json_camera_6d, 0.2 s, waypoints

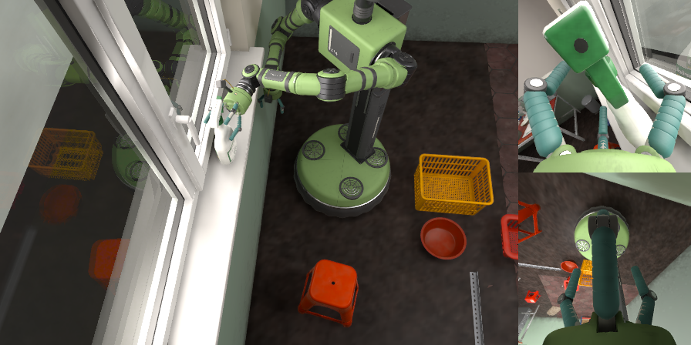R 70 -314 1957, 9 44 89, -61 -68 40, 102. L -127 -140 1366, -47 82 -32, -88 -39 28, 102. Camera 2463, -9 -44 -89
{"right": {"position": [0.070, -0.314, 1.957], "rotation": [-0.787, 0.580, -0.209, -0.610, -0.683, 0.400], "gripper": 0.102}, "left": {"position": [-0.127, -0.140, 1.366], "rotation": [-0.106, -0.415, -0.903, -0.878, -0.387, 0.281], "gripper": 0.102}}

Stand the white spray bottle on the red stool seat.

{"right": {"position": [0.070, -0.314, 1.957], "rotation": [-0.787, 0.581, -0.209, -0.611, -0.683, 0.400], "gripper": 0.102}, "left": {"position": [-0.127, -0.140, 1.366], "rotation": [-0.106, -0.415, -0.904, -0.878, -0.387, 0.281], "gripper": 0.062}}
